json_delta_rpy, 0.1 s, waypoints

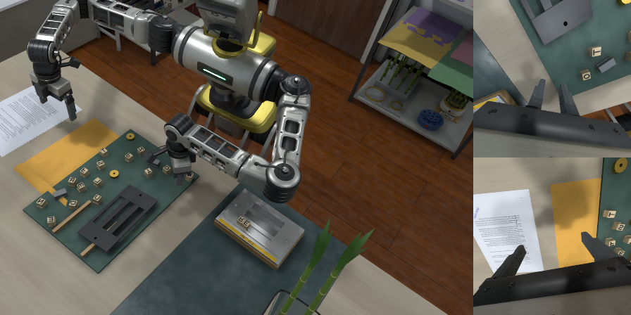R 350 -400 121, 0 0 -100, 3 100 0, 110. L 336 35 84, 0 1 -100, -71 -71 -1, 27. Base. Camera 945 433 1075, -60 -23 -77, -49 86 13

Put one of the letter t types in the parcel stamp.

{"right": {"position": {"x": -0.2, "y": 0.2, "z": 0.0}}, "left": {"position": {"x": -3.4, "y": -105.4, "z": -20.0}, "rotation": {"roll": -0.3, "pitch": 0.3, "yaw": 23.8}}, "base": {"forward": 0.1, "left": 0.2, "turn_left": 0.0}}
